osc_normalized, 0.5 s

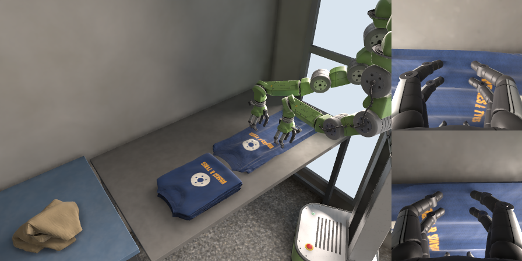R 565 -197 28, 0 0 -100, -53 -85 0, 50, tips 18 -33 147, 18 33 147, -18 33 147, -18 -33 147. L 394 -89 29, 0 0 -100, 53 85 0, 50, tips 18 33 146, 18 -33 147, -18 -33 147, -18 33 146. Base. Camera 304 1253 1106, 34 -72 -60, -92 -38 -6

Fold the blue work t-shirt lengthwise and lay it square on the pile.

[0.002, 0.000, -0.060, 0.000, 0.000, 0.000, 0.20, 0.000, 0.000, 0.000, 0.000, 0.000, 0.000, 0.000, 0.000, 0.000, 0.000, 0.000, 0.000, -0.006, 0.000, -0.063, 0.000, 0.000, 0.000, 0.20, 0.000, 0.000, 0.000, 0.000, 0.000, 0.000, 0.000, 0.000, 0.000, 0.000, 0.000, 0.000, 0.000, 0.000, 0.000]
